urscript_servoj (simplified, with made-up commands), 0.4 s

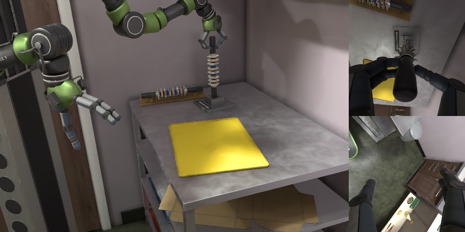R joints 4 -35 141 0 -110 1, 305 -238 1079, 57 -6 -82, 82 -7 57, 126, tips 0 -75 146, 12 74 147, -12 74 147. L joints 49 23 82 12 -67 163, 489 651 1077, 0 0 -100, 85 53 0, 22, tips 0 20 130, 12 -19 131, -12 -19 131. Torso joints 835. Base. Camera 699 -939 1435, -24 89 -39, 97 22 -7
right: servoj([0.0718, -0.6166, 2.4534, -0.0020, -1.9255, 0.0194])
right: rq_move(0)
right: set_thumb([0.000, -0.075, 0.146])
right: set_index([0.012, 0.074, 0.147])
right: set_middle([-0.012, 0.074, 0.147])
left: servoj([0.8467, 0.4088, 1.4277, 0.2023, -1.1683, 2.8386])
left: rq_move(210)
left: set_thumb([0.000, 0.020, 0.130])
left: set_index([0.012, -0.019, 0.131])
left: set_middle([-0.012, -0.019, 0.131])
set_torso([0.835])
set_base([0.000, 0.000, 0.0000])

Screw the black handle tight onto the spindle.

right: servoj([0.0727, -0.6163, 2.4531, -0.0016, -1.9255, 0.0185])
left: servoj([0.9212, 0.5195, 1.2501, 0.6426, -1.4943, 1.9821])
left: rq_move(244)
left: set_thumb([0.000, 0.013, 0.125])
left: set_index([0.012, -0.015, 0.128])
left: set_middle([-0.012, -0.014, 0.128])
